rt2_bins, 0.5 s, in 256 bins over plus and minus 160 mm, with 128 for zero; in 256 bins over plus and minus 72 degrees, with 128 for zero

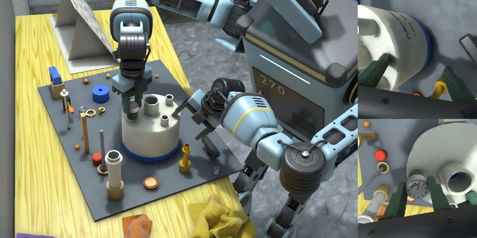R 473 -276 1019, 0 -1 -100, -100 -8 0, 35. L 347 -167 949, 17 -50 -85, -26 81 -53, 90. Base. Camera 1127 541 1911, -54 -52 -67, -73 68 6

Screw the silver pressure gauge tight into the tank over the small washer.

0 128 128 129 129 128 85 140 128 128 128 128 128 128 46 128 128 128
